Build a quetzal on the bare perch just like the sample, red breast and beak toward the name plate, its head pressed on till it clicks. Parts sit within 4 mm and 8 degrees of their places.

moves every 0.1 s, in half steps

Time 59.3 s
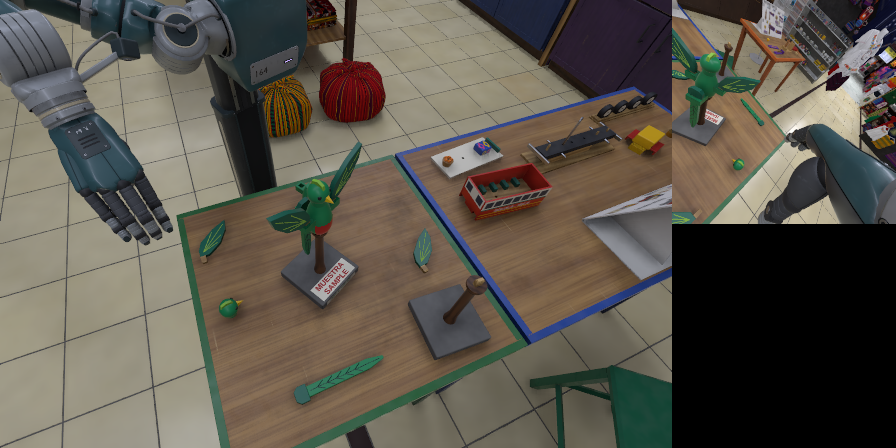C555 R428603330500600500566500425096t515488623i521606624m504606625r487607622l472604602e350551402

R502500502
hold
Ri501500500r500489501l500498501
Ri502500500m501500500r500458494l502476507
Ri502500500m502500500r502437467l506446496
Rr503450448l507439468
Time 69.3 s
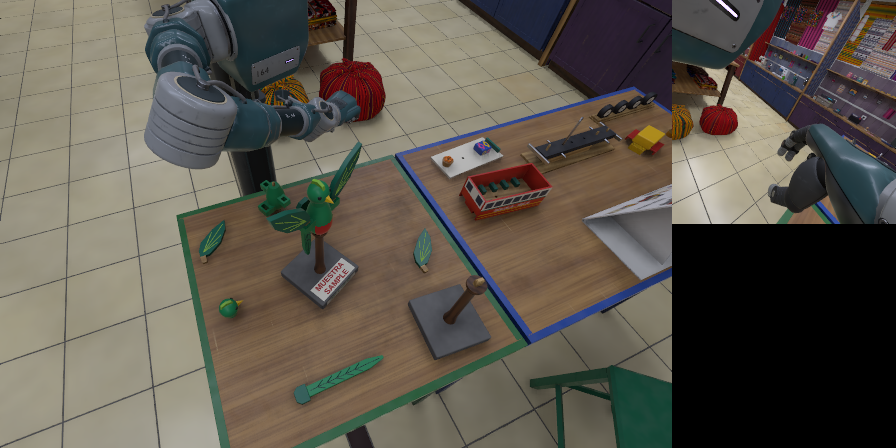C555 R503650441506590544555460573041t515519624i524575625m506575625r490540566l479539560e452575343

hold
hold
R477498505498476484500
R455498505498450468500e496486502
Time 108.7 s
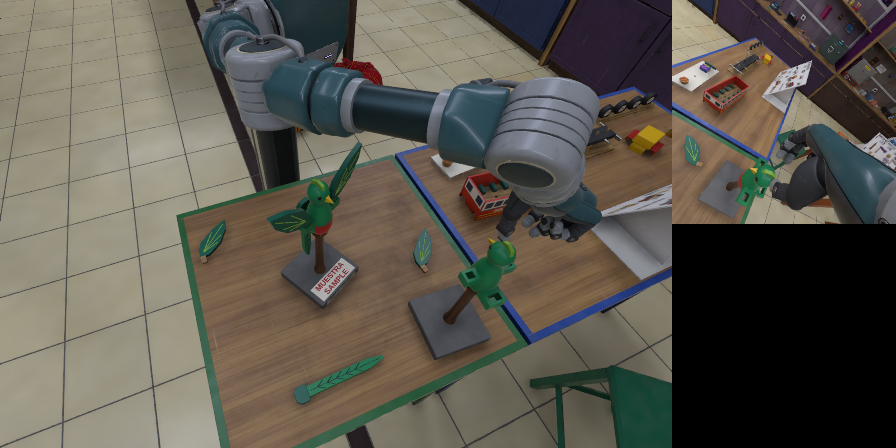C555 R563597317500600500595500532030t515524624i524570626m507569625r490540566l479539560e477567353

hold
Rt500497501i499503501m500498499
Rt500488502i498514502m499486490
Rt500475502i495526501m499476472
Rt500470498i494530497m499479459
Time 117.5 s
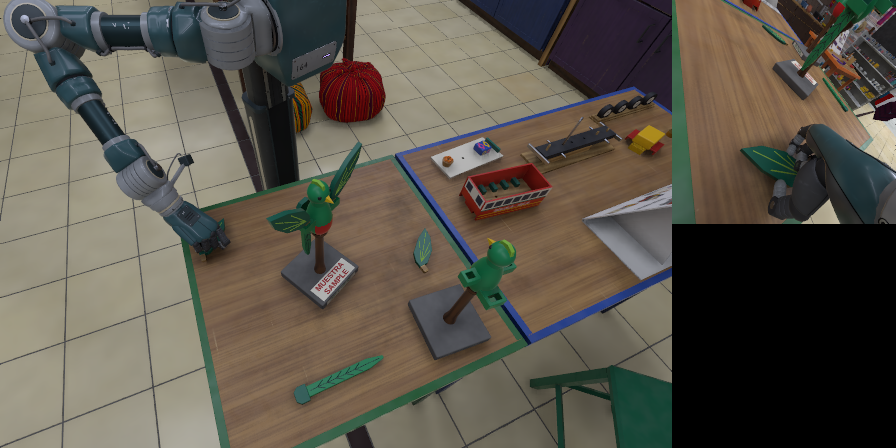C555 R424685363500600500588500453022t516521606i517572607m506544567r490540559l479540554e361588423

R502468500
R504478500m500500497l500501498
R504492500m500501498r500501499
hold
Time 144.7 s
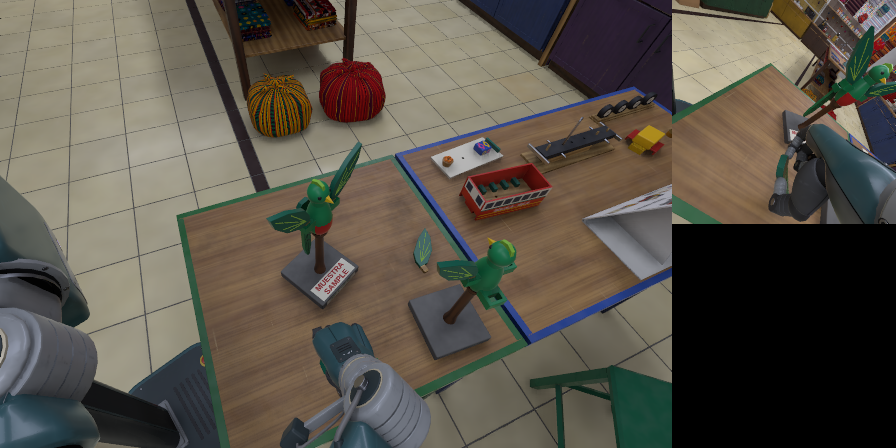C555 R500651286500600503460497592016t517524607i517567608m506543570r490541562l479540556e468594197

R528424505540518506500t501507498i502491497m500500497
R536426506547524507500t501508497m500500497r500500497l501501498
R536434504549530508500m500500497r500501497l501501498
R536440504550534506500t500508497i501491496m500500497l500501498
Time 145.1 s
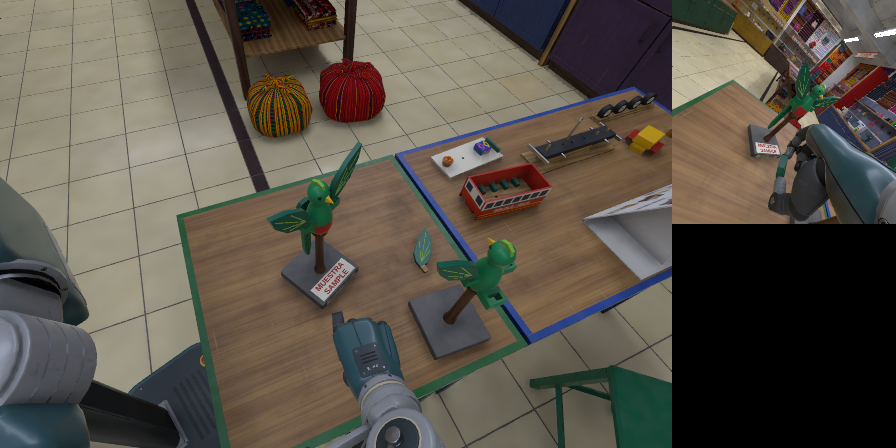C555 R507636287498594534476466591016t517525607i518567608m506543566r490541559l479541553e460597193

R536444504548536505500
R536448504546540505500m500501498r499501498l500501498e453536485
R534454502544544505500e451544488
R532456502540546506500e453542491
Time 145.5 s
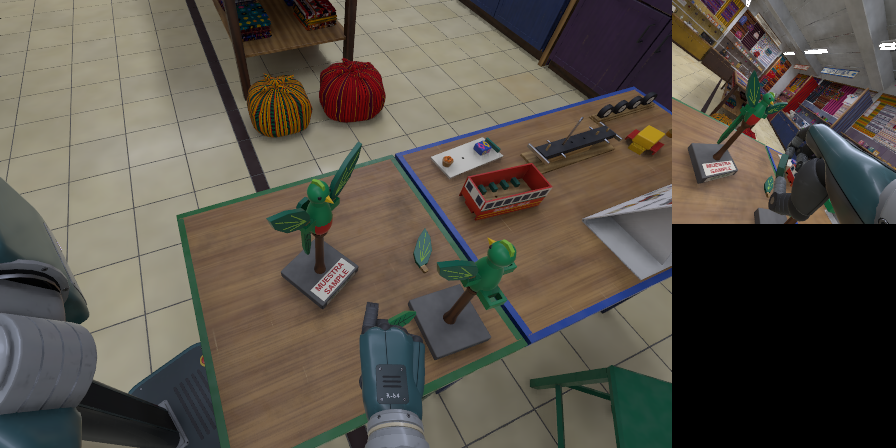C555 R516624288509578562503437578016t517525607i517567608m506544563r490542556l478542551e451604190

R532456504535548508500e458532493
R534458504531550512500e462524494
R534460504529550513500
R536460504524552517500
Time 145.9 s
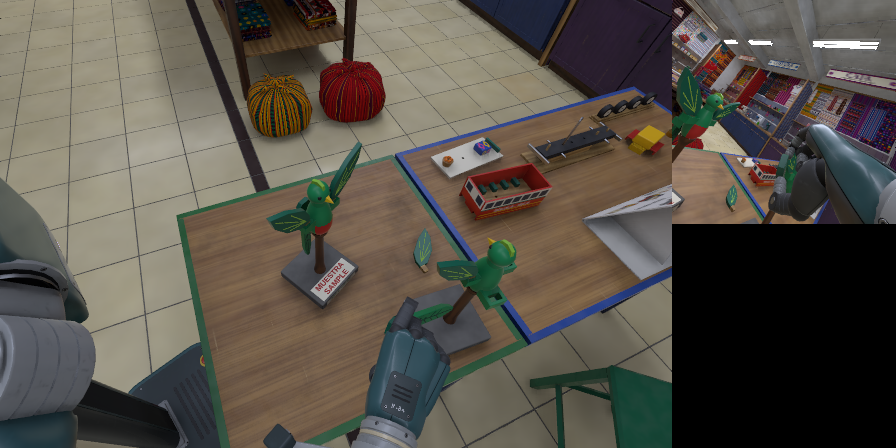C555 R524615289528563572533423555016t517525607i517567608m506544563r490542556l478542551e443608188

R538460502522552521500
R538458502519550526500
R540458503517550530500
R544462503514546536500e537394510
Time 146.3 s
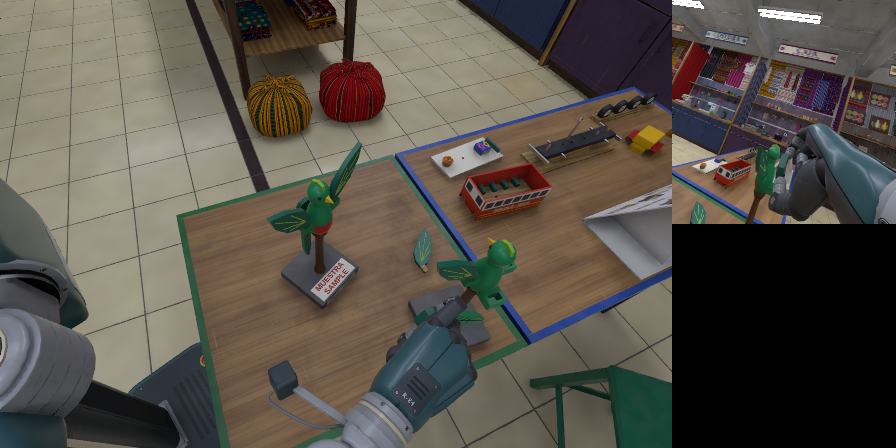C555 R533606288542560568562426526016t517525607i517567608m506544563r490542556l478542551e446592187

R548464503512540540500e542420517
R550464500509532543500e542430523
R551464498511526546500e537424526
R547470497511518544500
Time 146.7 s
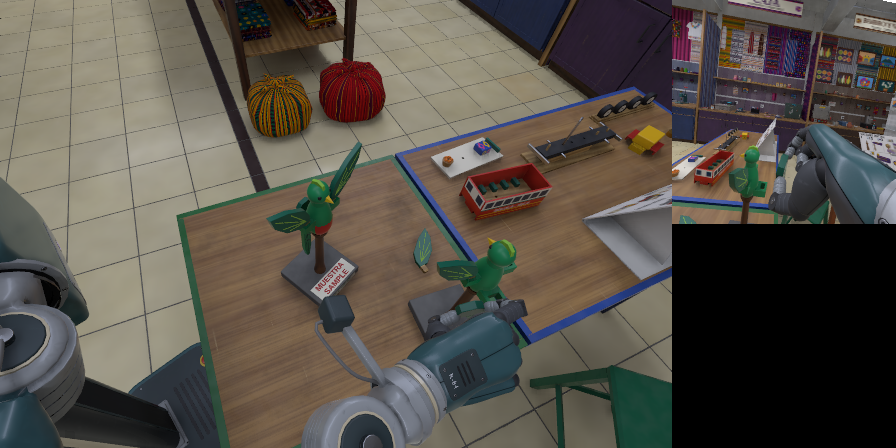C555 R544599288538567563586449503016t517525607i517567608m506544563r490542556l478542551e454575192

R541472497512510540500
R539474496512504536500
R534476498513500532500e514420540
R530480497513498524500e515454530
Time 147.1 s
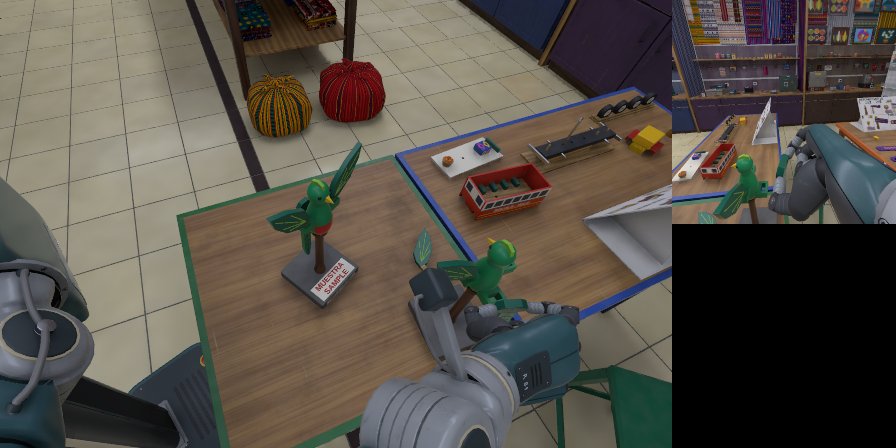C555 R552594288521570568596474497016t517525607i517567608m506544563r490542556l478542551e458558199

R528482499514496520500e523508509
R526486499512494517500e531550493
R524488501512494517500
R532486502516490520500
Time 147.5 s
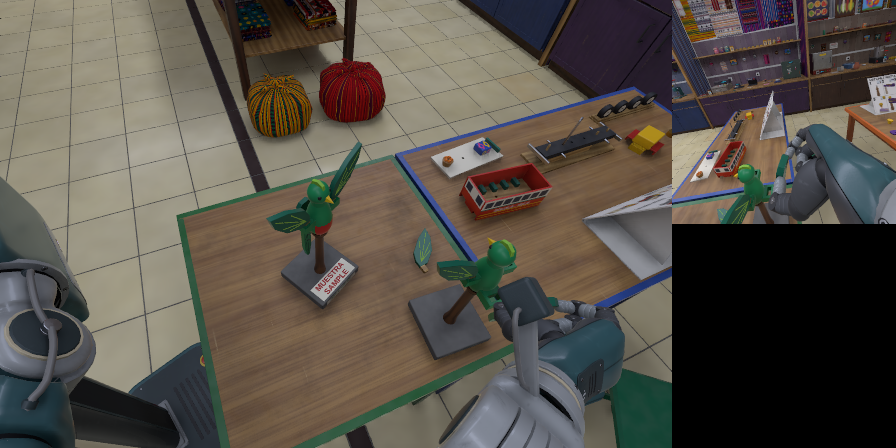C555 R558591288509566575599488499016t517525607i517567608m506544563r490542556l478542551e464564200

R548480505525480525500
R559480509535470526500
R559482511540468521500
R551492512537472512500
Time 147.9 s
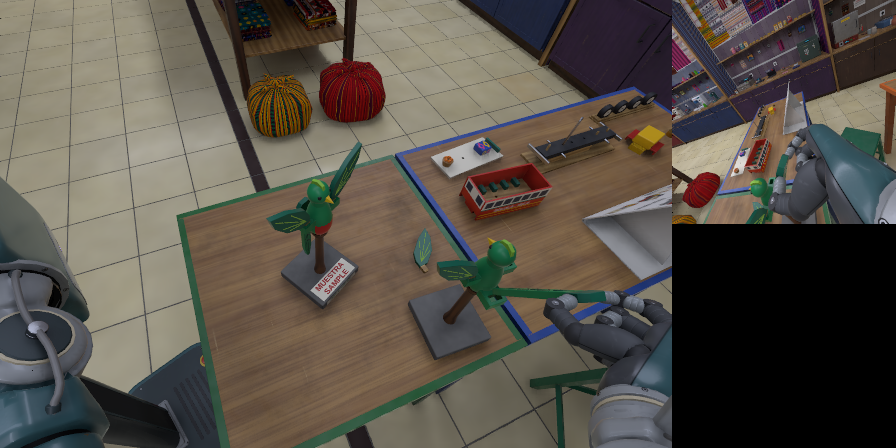C555 R568587289484546587599503517016t517525607i517567608m506544563r490542556l478542551e480588207

R539504510530478503500e557578563
R523518507522486500500
R508534501
R498532498
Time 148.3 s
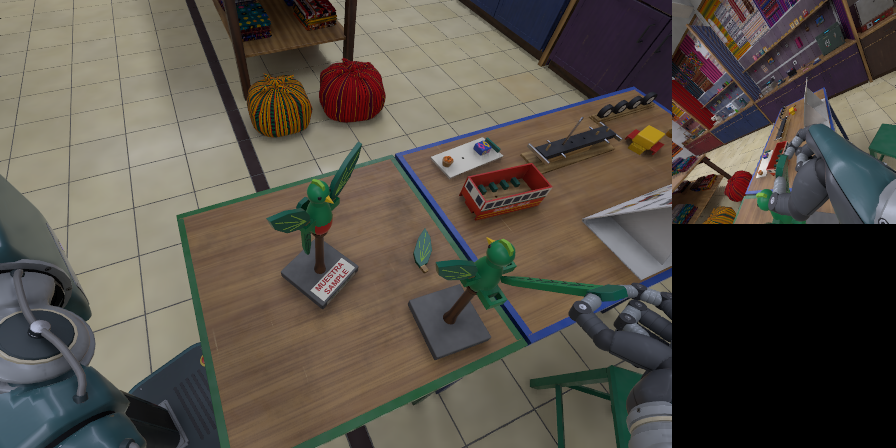C555 R574590290472530591596502528016t517525607i517567608m506544563r490542556l478542551e488599215

R496518500500500500500
hold
hold
hold
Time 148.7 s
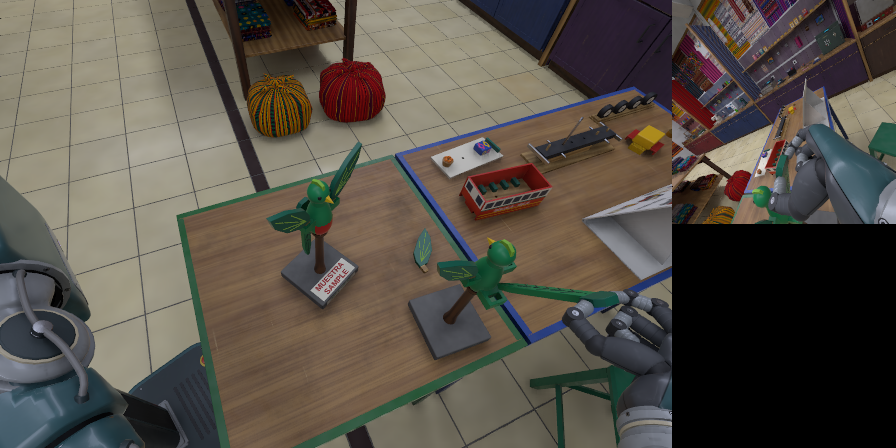C555 R574592290472530591596502528016t517525607i517567608m506544563r490542556l478542551e488599215

hold
R494498499
R494496499
R494496499
hold
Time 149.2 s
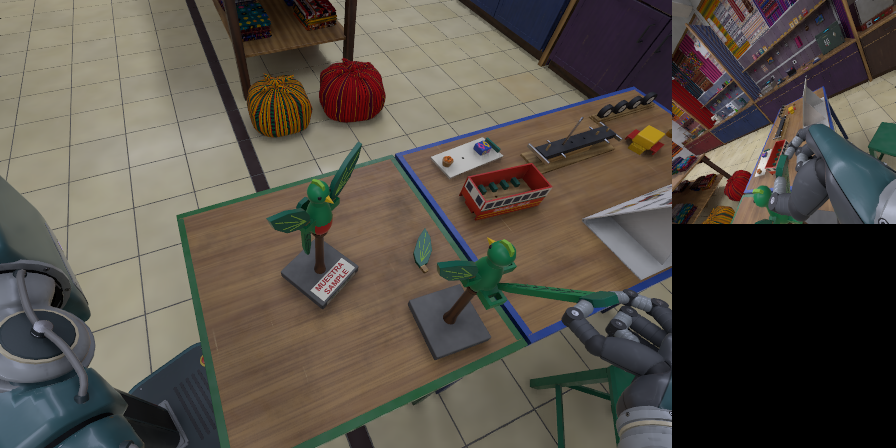C555 R574592290472530591596502528016t517525607i517567608m506544563r490542556l478542551e488599214

hold
R492496501494498497500
R488494499491496495500
R486492498489496493500
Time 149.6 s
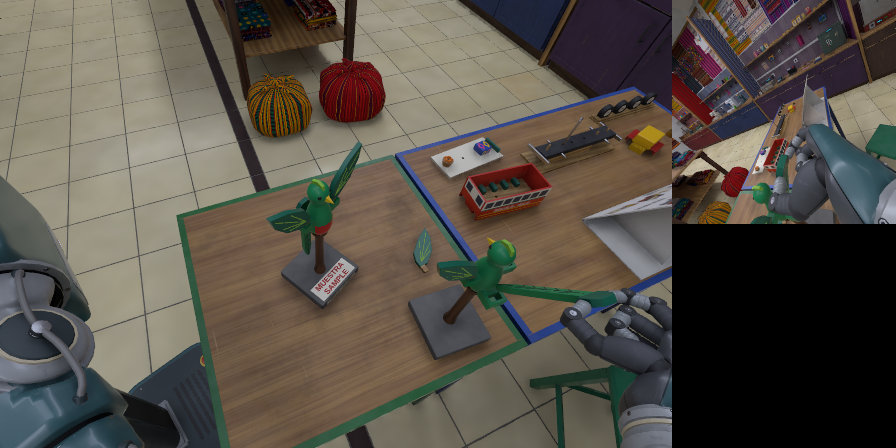C555 R573592290472535589595501530016t517525607i517567608m506544563r490542556l478542551e488599215

R490494499491498493500
R492496499494498497500
hold
hold
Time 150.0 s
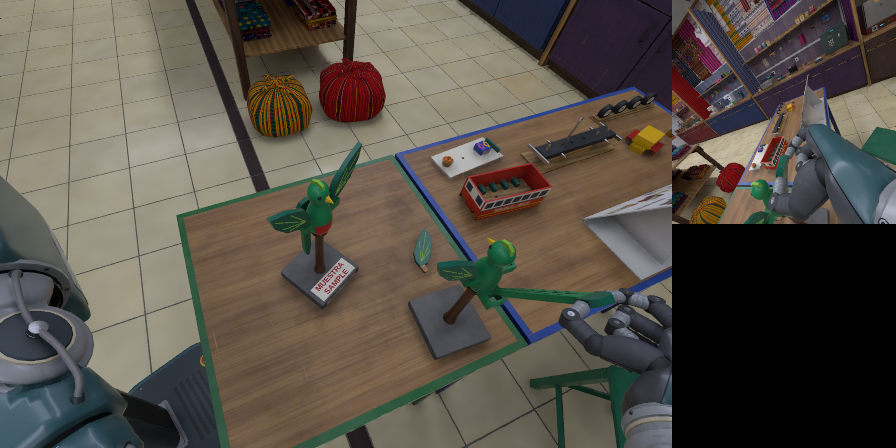C555 R572592289471539588595500531016t517525607i517567608m506544563r490542556l478542551e488598215

hold
R496502504496500498500
R495506506493500495500
hold
hold
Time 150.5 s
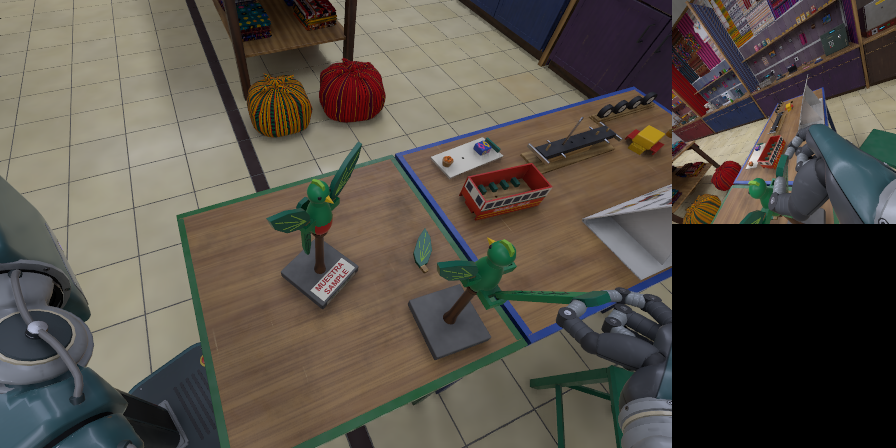C555 R572593290472542586595500531016t517525607i517567608m506544563r490542556l478542551e488598215

hold
R496502502498502500500
R494506503
R494508503
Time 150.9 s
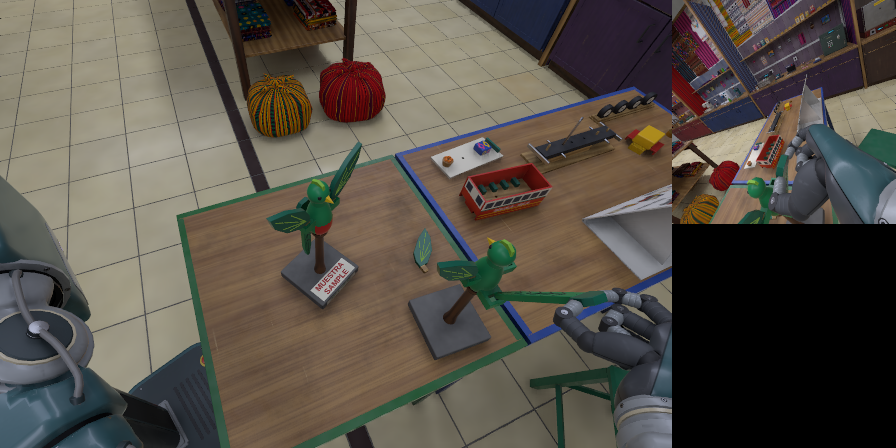C555 R572594290473543586595500530016t517525607i517567608m506544563r490542556l478542551e487598214

hold
R498502498
R498502496498500500500
R493496507490500497500
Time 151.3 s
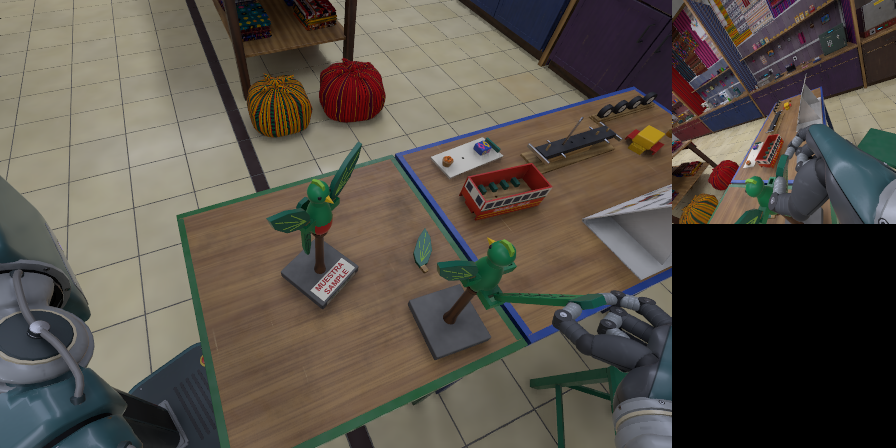C555 R572595290473544586595500530016t517525607i517567608m506544563r490542556l478542551e487598214

R487488523483500494500
R482482536475500491500
R481480544471500489500
R481482546471500489500
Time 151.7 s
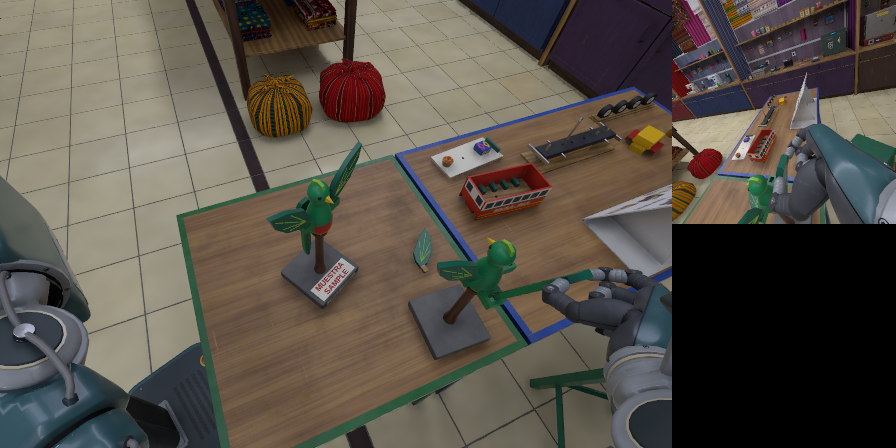C555 R570592297476561576595500530016t517525607i517567608m506544563r490542556l478542551e490598218

R481486542473500489500
R484490538475500489500
R484494532479500492500
R490496521489500495500
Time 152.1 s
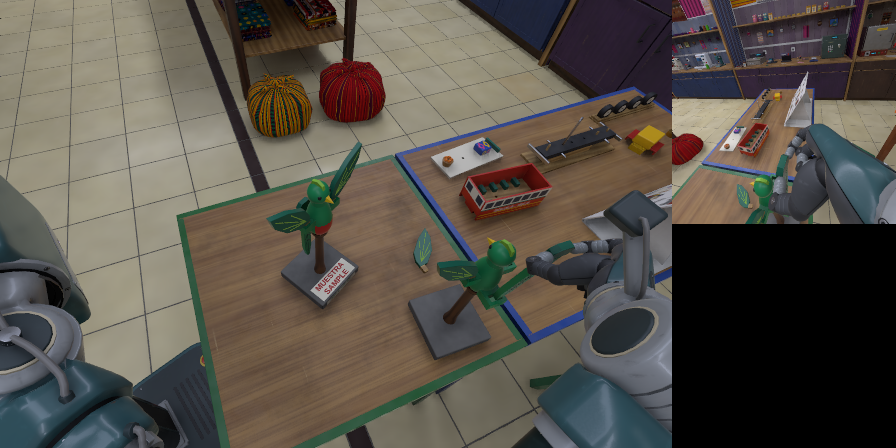C555 R567592304480574565595499530016t517525607i517567608m506544563r490542556l478542551e494598224

hold
R496498500
R496498500500500500500
hold
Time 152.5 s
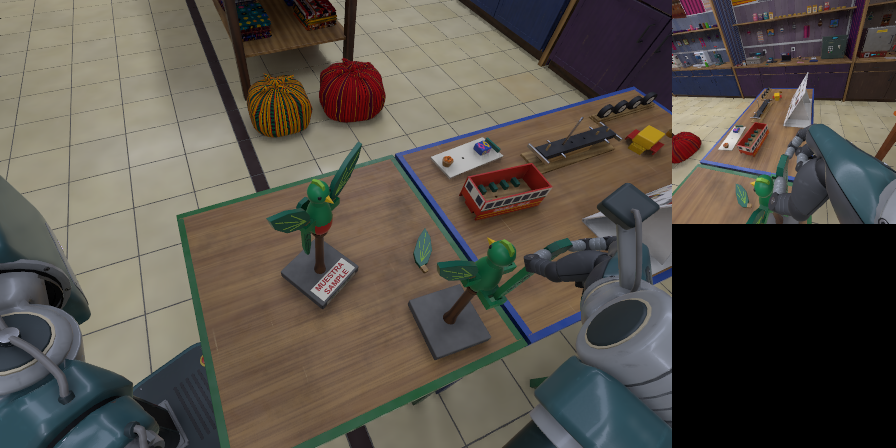C555 R567592304481574564595499530016t517525607i517567608m506544563r490542556l478542551e495598224

hold
R493498507496500500500t499507497i501492497r500501500
R490500513492498499500
R490502517490498499500t499506497
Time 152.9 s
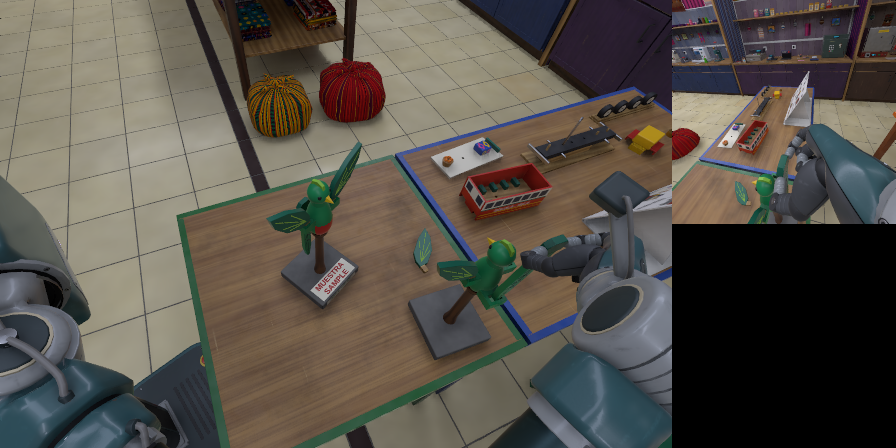C555 R566592306480576561595500531016t516525607i517567608m506544563r490543556l478542551e495598225

R492506513492498497500
R493512505
R494518501498500500500i501493497
R496532500
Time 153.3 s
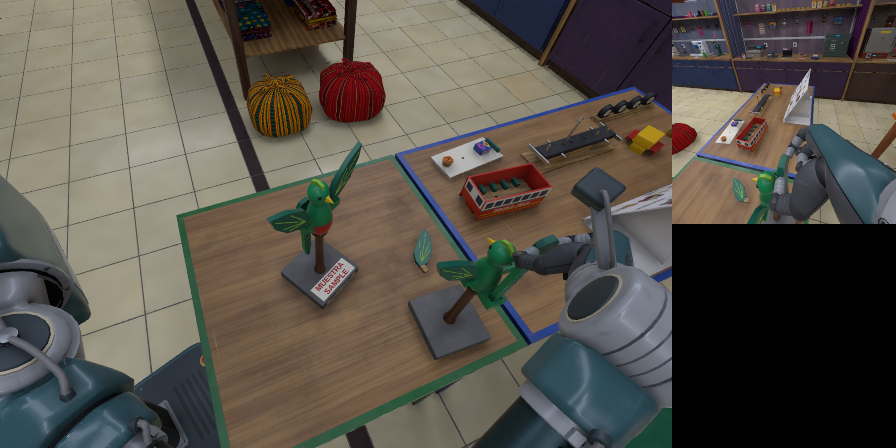C555 R566596307480578559595500531016t516525607i517567608m506544563r490543556l478542551e496599226

R496546500
R496558500
R496566500
R496570500
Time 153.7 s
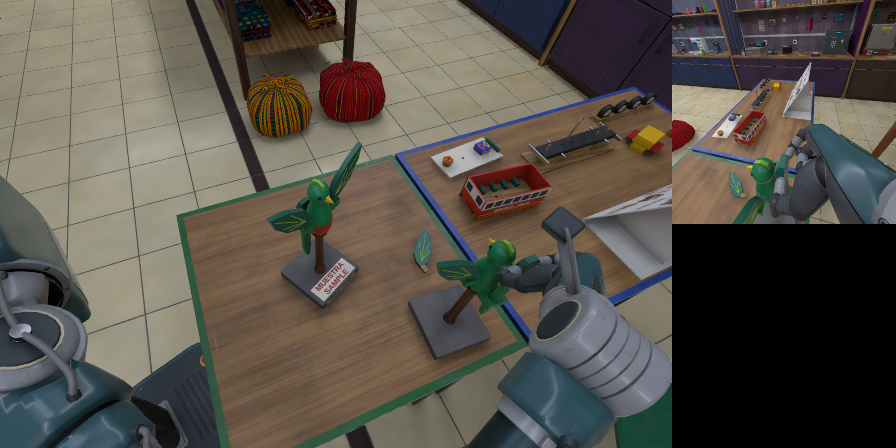C555 R566609307481578559595500531016t516525607i517567608m506544563r490543556l478542551e493601222

R496570500
R494572499
R496572500
R496562502e493500491
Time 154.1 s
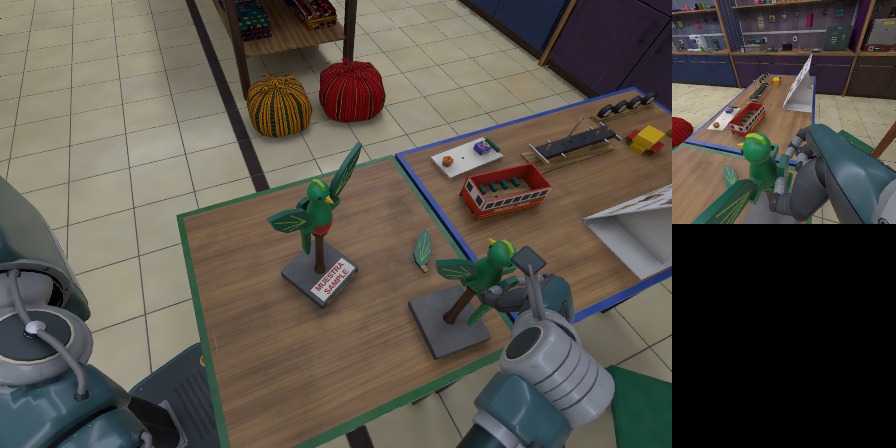C555 R566624307481578559595500531016t516525607i517567608m506544563r490543556l478542551e490602218

R496548502e496500496
R496530500500500500500
R496522500
R496514502
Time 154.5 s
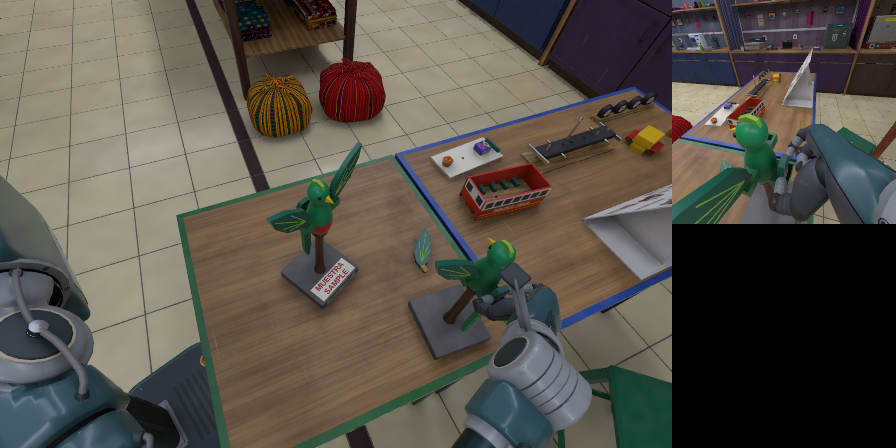C555 R566631307481578559595500531016t516525607i517567608m506544563r490543556l478542551e489602217

R496510502
R496506500
hold
Rt501505498
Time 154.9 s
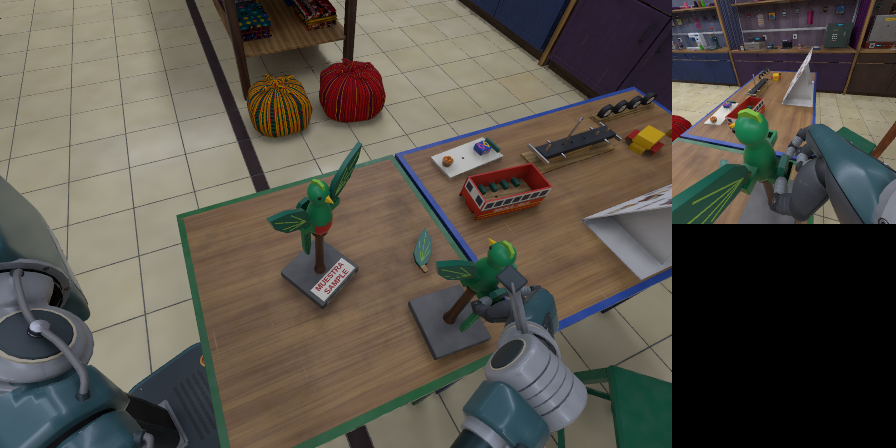C555 R566632307481578559595500531016t516525607i517568608m506544563r490543556l478542551e489602217

hold
R496500502
hold
hold
hold
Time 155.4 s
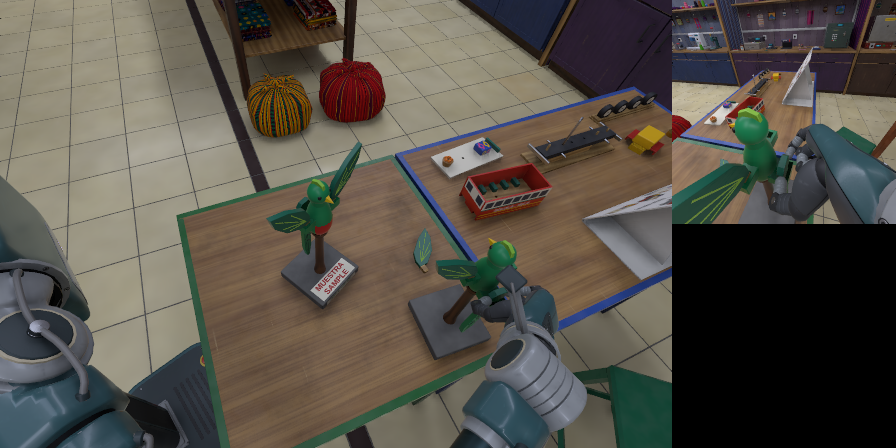C555 R566632307481578559595500531016t517525607i517567608m506544563r490543556l478542551e489602217

R500500502
R502500504
hold
Rt500504498i501494498
Rt500501500i500498500
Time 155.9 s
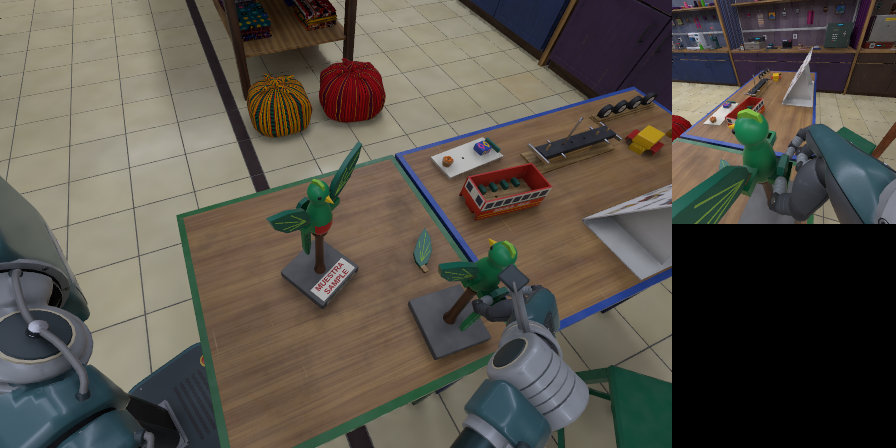C555 R567632307481578559595500531016t517525607i517567608m506544563r490543556l478542551e490603218

Rt500499500i500501500
R496498502t500498500
Rt500498500i500502500
Rt500497500i500502500
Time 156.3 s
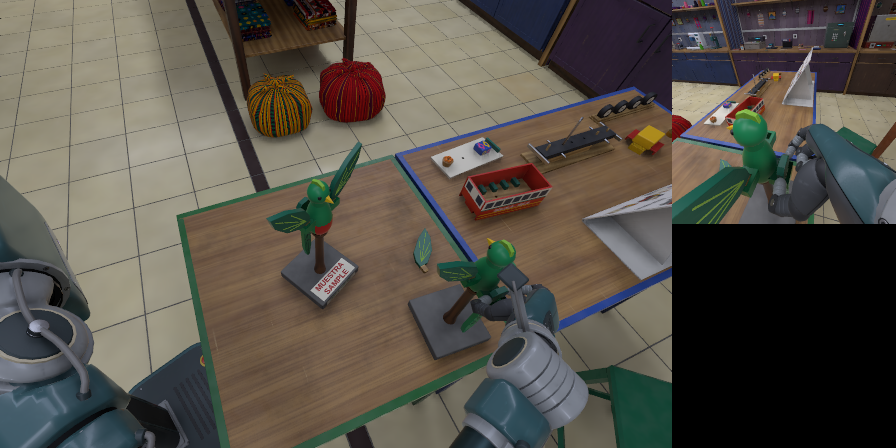C555 R567632308481578559595500531019t517523607i517569608m506544563r490543556l478542551e490603218

Rt499495500i499506499m500500502r500499501l500499501
Rt499492501i499509499m500499506r500500503
R498498500t499495500m500498507r500499504l501498505
Rm500499507l500499503
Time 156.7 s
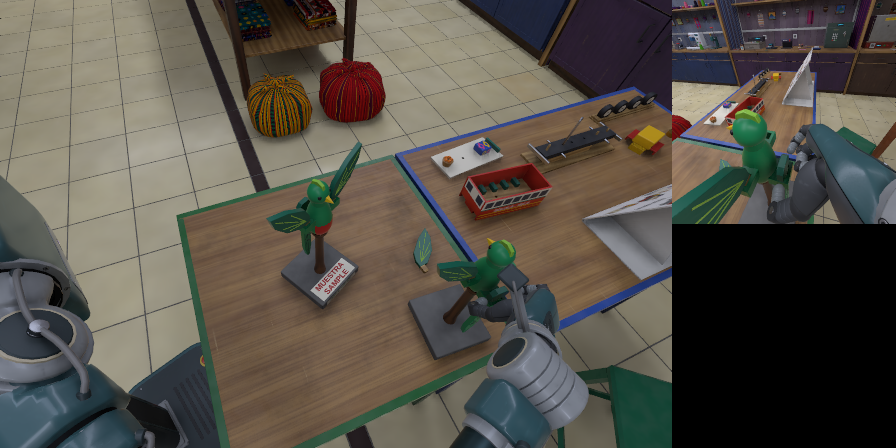C555 R567632307481578559595500531030t516516607i516578607m506543569r490542560l479540554e490603218

Rm500500505r500497504l501499506
Rr500498504l500499504
R496494500m500501502l501499504
R496484500r500500502
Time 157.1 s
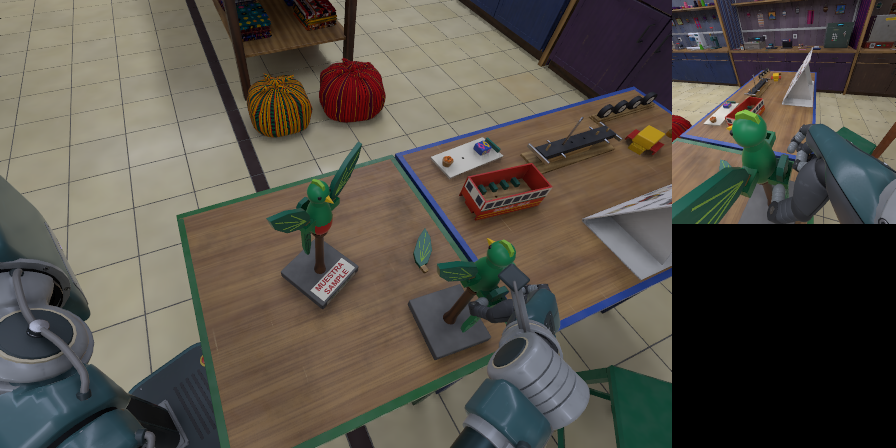C555 R567632307481578559595500531030t516516607i516579607m506543574r490540564l479539559e490603218

R496470502r500500502
R498452502
R498442502
R498460500
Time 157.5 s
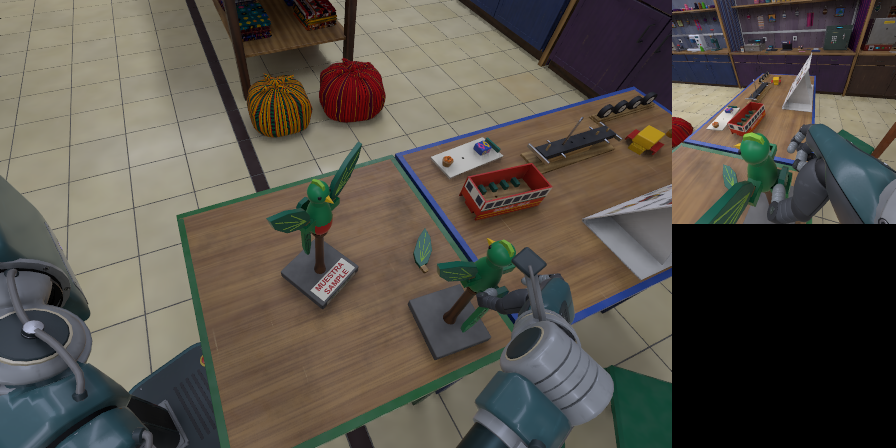C555 R567622307481578559595500531030t516516607i516579607m506544574r490540566l479539559e490602219

R496484500
hold
hold
R495470493493504505500
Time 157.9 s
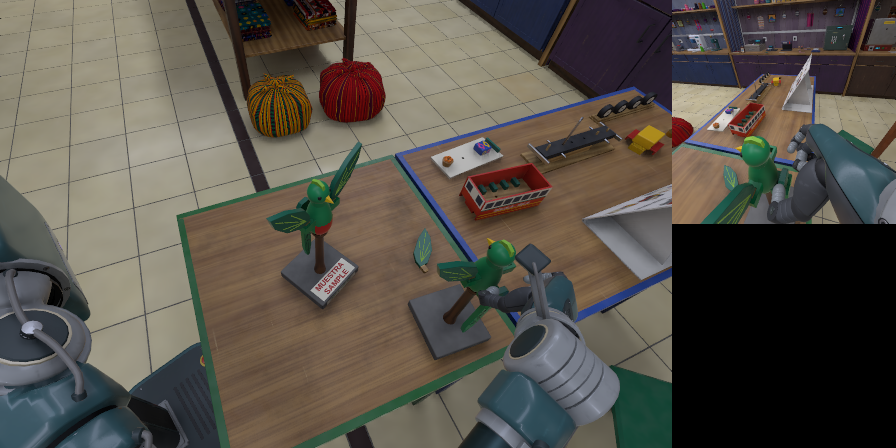C555 R567621307480579559595501531030t516516607i516579607m506544574r490540566l479539559e491602219

R493440489487508511500
R496410500476514517500
R500398516465518522500
R504402551457526521500
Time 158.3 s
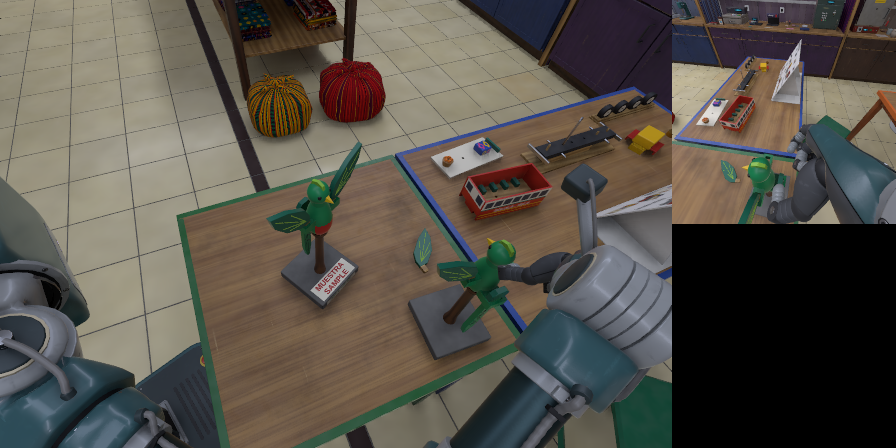C555 R567603307475585546596519518030t516516607i516579607m506544574r490540566l479539559e498600230

R505426581452530517500
R500466605453532509500
R495508614456532501500
R490548610462528494500e509482616
